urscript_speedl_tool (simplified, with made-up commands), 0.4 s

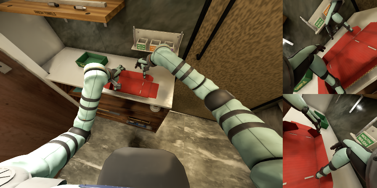R -15 416 430, -23 97 -4, -57 -10 82, 59, tips 13 -10 103, 13 85 105, 5 37 63. L -126 413 359, 4 99 15, -25 15 -96, 81, tips 11 31 89, 18 -110 89, 4 -110 92. Base. Camera 1283, -1 84 54, 100 1 0

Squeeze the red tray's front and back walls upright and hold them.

right: speedl(in_tool([-0.018, -0.007, 0.077, -0.02, -0.01, 0.00]), a=5)
right: rq_move(68)
right: set_thumb([0.000, 0.000, 0.000])
right: set_index([0.000, 0.000, 0.000])
right: set_middle([0.000, 0.000, 0.000])
left: speedl(in_tool([0.000, 0.014, 0.070, 0.09, 0.00, 0.00]), a=5)
left: rq_move(0)
left: set_thumb([0.000, 0.000, 0.000])
left: set_index([0.000, 0.000, 0.000])
left: set_middle([0.000, 0.000, 0.000])
set_base([0.000, 0.000, 0.000])
